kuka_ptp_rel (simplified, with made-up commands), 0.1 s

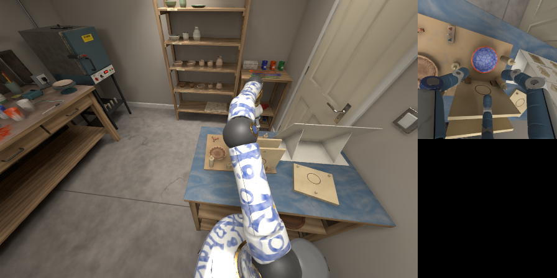R joints -30 51 -56 61 31 74 86, 668 -13 209, 14 -21 -97, -20 -96 18, 64, tips 0 -46 147, 32 19 147, -32 19 147. Torso joints 553. Base. Camera 21 161 719, 70 9 -71, 12 -99 0

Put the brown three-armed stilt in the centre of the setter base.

PTP_REL {A1 -1.14, A2 1.39, A3 0.13, A4 -0.19, A5 2.22, A6 -0.79, A7 -2.10}
GRIP(42.8)
SET_thumb({thumb_x 0.0, thumb_y 3.1, thumb_z 0.0})
SET_index({index_x -3.0, index_y -1.8, index_z 0.0})
SET_middle({middle_x 3.0, middle_y -1.8, middle_z 0.0})
SET_torso({t1 1.0})
